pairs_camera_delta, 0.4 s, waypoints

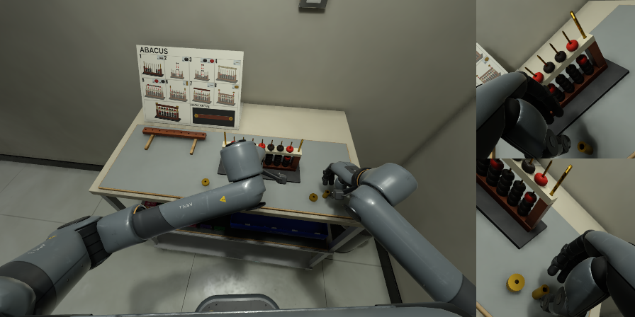R 284 90 642, 0 61 79, -5 -79 61, 27, tips 17 25 124, 25 68 125, 6 68 125, -13 40 66. L 48 45 630, 0 61 79, -26 76 -59, 26, tips 17 -26 123, 25 -68 125, 6 -69 125, -13 -40 66. Camera 634, 0 -62 -79

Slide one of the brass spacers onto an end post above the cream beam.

R: position x=+0 y=+0 z=+0 grip=+1 thumb thumb_x=+0 thumb_y=+0 thumb_z=+0 index index_x=+0 index_y=+0 index_z=+0 middle middle_x=+0 middle_y=+0 middle_z=+0 ring ring_x=+0 ring_y=+0 ring_z=+0 | L: position x=-4 y=+36 z=+18 rotation rx=+0.1 ry=+1.3 rz=+1.7 grip=+1 thumb thumb_x=+0 thumb_y=-1 thumb_z=+0 index index_x=+0 index_y=+1 index_z=+0 middle middle_x=+0 middle_y=+0 middle_z=+0 ring ring_x=+0 ring_y=+0 ring_z=-1
